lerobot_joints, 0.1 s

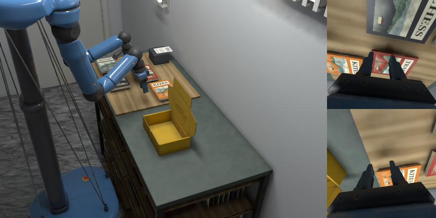R joints -31 9 101 -6 -101 30, 471 -8 111, 19 0 -98, 1 100 0, 43. L joints 0 1 111 0 -102 0, 473 212 110, 17 -1 -98, 0 100 -1, 42. Torso joints 845. Base. Camera -41 -1600 1189, 30 75 -59, 93 -36 1
{"right_j1.pos": -31.0, "right_j2.pos": 9.2, "right_j3.pos": 100.8, "right_j4.pos": -5.8, "right_j5.pos": -100.8, "right_j6.pos": 29.7, "right_grip.pos": 46, "left_j1.pos": -0.4, "left_j2.pos": 1.1, "left_j3.pos": 110.6, "left_j4.pos": 0.3, "left_j5.pos": -101.6, "left_j6.pos": 0.5, "left_grip.pos": 44, "t1.pos": 845.0, "forward.pos": 0.0, "left.pos": 0.0, "turn_left.pos": 0.0}

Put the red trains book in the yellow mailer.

{"right_j1.pos": -37.0, "right_j2.pos": 12.4, "right_j3.pos": 94.6, "right_j4.pos": -9.3, "right_j5.pos": -94.1, "right_j6.pos": 35.1, "right_grip.pos": 3, "left_j1.pos": 9.0, "left_j2.pos": -0.1, "left_j3.pos": 110.3, "left_j4.pos": 2.3, "left_j5.pos": -95.3, "left_j6.pos": -8.0, "left_grip.pos": 31, "t1.pos": 845.0, "forward.pos": 0.0, "left.pos": 0.2, "turn_left.pos": 0.0}
